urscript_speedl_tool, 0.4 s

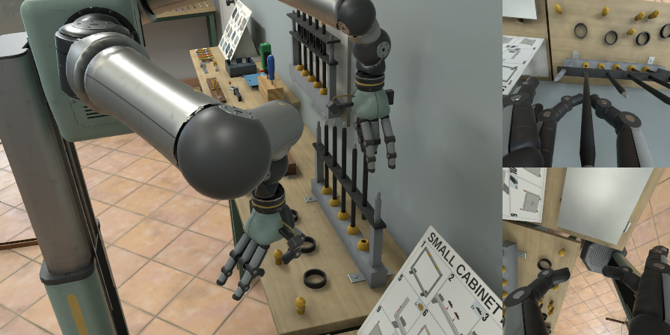R -8 620 726, 0 100 0, -84 0 -55, 44, tips 0 -32 129, 23 96 135, 0 30 131, -23 102 129. L 221 506 981, 0 100 2, -19 -1 98, 5, tips 0 12 144, 23 -77 145, 0 -10 146, -23 -77 145. Base. Camera 1618, -4 48 88, 100 8 0

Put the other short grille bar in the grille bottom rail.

speedl(in_tool([0.000, 0.000, 0.000, 0.00, 0.00, 0.00]), a=5) # right
rq_move(166) # right
set_thumb([0.000, 0.000, 0.000]) # right
set_index([0.000, 0.000, 0.000]) # right
set_middle([0.000, 0.000, 0.000]) # right
set_ring([0.000, 0.000, 0.000]) # right
speedl(in_tool([0.000, -0.003, 0.143, 0.00, 0.00, 0.00]), a=5) # left
rq_move(255) # left
set_thumb([0.000, 0.000, 0.000]) # left
set_index([0.000, 0.000, 0.000]) # left
set_middle([0.000, 0.000, 0.000]) # left
set_ring([0.000, 0.000, 0.000]) # left
set_base([0.000, 0.000, 0.000])
